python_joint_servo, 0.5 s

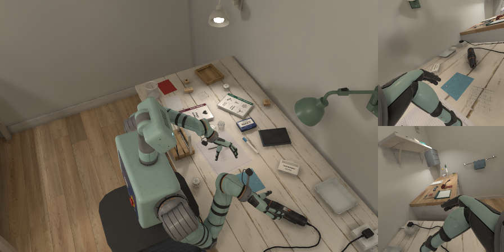R joints 22 -2 -13 144 -9 -134 143, 419 -272 318, 87 -8 -49, -11 -99 -3, 81, tips 13 -10 103, 18 89 104, 3 90 105. L joints 27 56 -39 120 63 -53 60, 426 131 119, -8 -44 -89, -94 32 -8, 81, tips 13 11 103, 18 -89 104, 3 -90 105. Torso joints 268. Base. Camera -72 -748 1462, 23 64 -74, 92 -40 -6
right.servo_j([0.376, -0.039, -0.229, 2.514, -0.150, -2.347, 2.499])
right.gripper.move(0.081)
right.move_thumb(0.013, -0.010, 0.103)
right.move_index(0.018, 0.089, 0.104)
right.move_middle(0.003, 0.090, 0.105)
left.servo_j([0.467, 0.977, -0.683, 2.101, 1.094, -0.928, 1.052])
left.gripper.move(0.081)
left.move_thumb(0.013, 0.011, 0.103)
left.move_index(0.018, -0.089, 0.104)
left.move_middle(0.003, -0.090, 0.105)
torso.move(0.268)
base.move(0.000, 0.000, 0.000)

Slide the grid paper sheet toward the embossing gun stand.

left.servo_j([0.230, 0.695, -0.608, 2.205, 0.644, -1.157, 1.537])
